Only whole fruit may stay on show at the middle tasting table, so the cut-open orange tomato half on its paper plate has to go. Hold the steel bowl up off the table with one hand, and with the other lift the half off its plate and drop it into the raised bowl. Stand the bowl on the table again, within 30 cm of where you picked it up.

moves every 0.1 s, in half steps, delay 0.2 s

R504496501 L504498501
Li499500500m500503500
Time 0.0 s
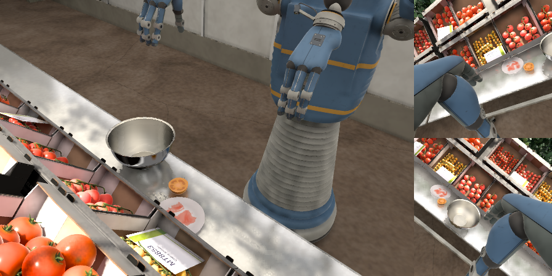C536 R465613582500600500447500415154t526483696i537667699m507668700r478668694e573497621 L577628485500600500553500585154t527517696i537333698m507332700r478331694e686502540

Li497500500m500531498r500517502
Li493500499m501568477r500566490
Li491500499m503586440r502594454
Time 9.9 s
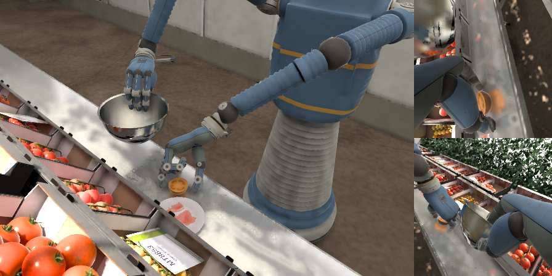C536 R443674542498581441498441419000t527562697i536586699m507584698r478591693e492547629 L483711469488568428599500483060t527484698i527368700m511430620r482436607e617606527

Lt500495500i500505500
Li500505500
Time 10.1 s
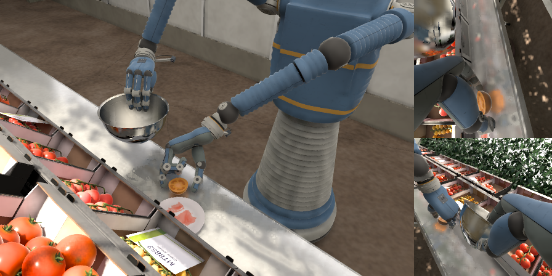C536 R443674542498581441498441419000t527562697i536586699m507584698r478591693e492547629 L483711469488568428599500483056t527482698i527370700m511430620r482436607e617606527

Lt500496500i500505500
Lt500496500i500505500
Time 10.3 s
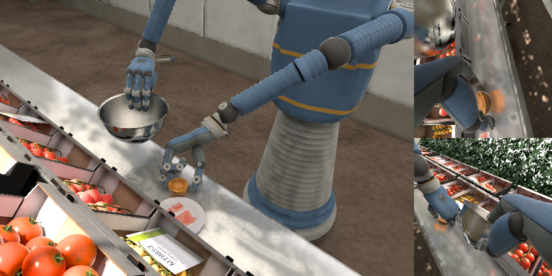C536 R443674542498581441498441419000t527562697i536586699m507584698r478591693e492547629 L483711469488568428599500483051t527479698i527374700m511430620r482436607e617606527

Lt500496500i500505500
Lt500496500i500504500
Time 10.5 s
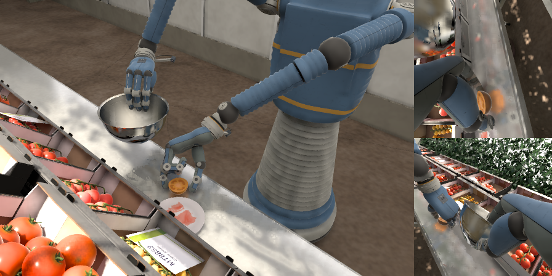C536 R443674542498581441498441419000t527562697i536586699m507584698r478591693e492547629 L483711469488568428599500483048t527477698i527377700m511430620r482436607e617606527

Lt500496500i500504500
Lt500495500i500504500
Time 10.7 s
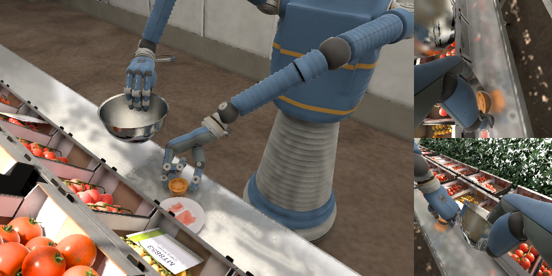C536 R443674542498581441498441419000t527562697i536586699m507584698r478591693e492547629 L483711469488568428599500483044t527474698i527379700m511430620r482436607e617606527

Lt500494500i500504500
Lt500494500i500504500
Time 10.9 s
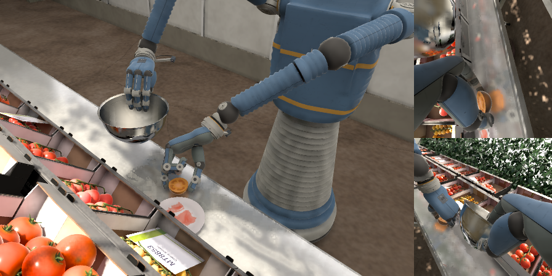C536 R443674542498581441498441419000t527562697i536586699m507584698r478591693e492547629 L483711469488568428599500483041t527472698i527381700m511430620r482436607e617606527

Lt500496500i500502500m500500499r500500499
Lt500494499i500506499m500501495r500500496
Lt500494499r500500495
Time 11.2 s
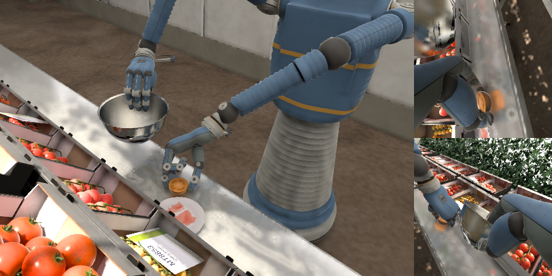C536 R443674542498581441498441419000t527562697i536586699m507584698r478591693e492547629 L483711469488568428599500483038t527469698i527382700m511430620r482436607e617606527

Lt500492499i500509499m500501495r500500495
Lm500500495r500500495
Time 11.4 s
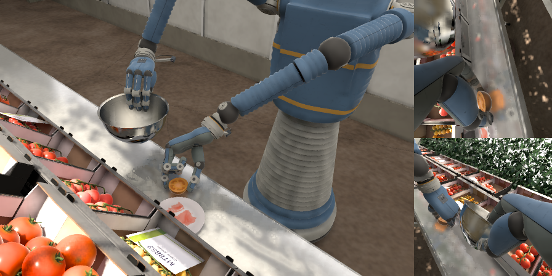C536 R443674542498581441498441419000t527562697i536586699m507584698r478591693e492547629 L483711469488568428599500483037t527469698i527382700m511430617r482436604e617606527

Lm500500495r500500495
Li501507499m500500495r500499495
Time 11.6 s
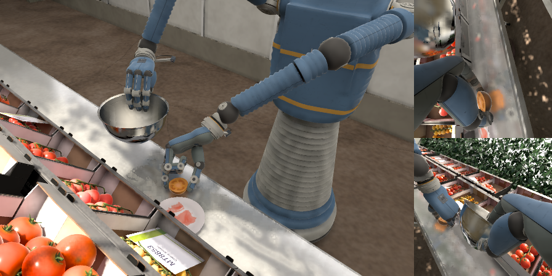C536 R443674542498581441498441419000t527562697i536586699m507584698r478591693e492547629 L483711469488568428599500483035t526468698i527383700m511431614r482436601e617606527

Lm500500495r500499496
Lm500500495r500499496
